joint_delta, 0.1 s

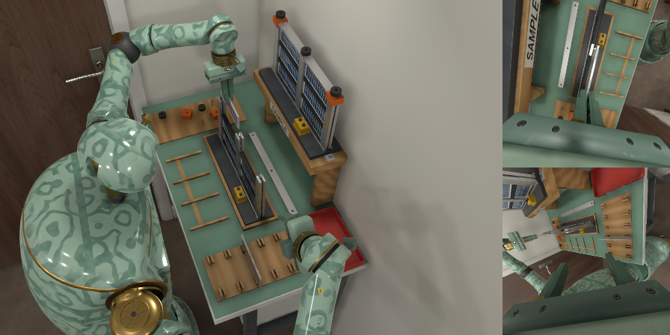R joints 108 59 -72 113 -77 87 -150, 433 -140 326, -3 70 -71, 4 -71 -70, 69. L joints 133 73 -104 102 -110 122 -97, 450 378 265, 1 -19 -98, -100 -5 0, 2. Torso joints 262. Base. Camera 176 -625 1259, 20 58 -79, 95 -32 1

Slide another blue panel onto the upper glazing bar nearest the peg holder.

L480512503504513475506498 B500500500
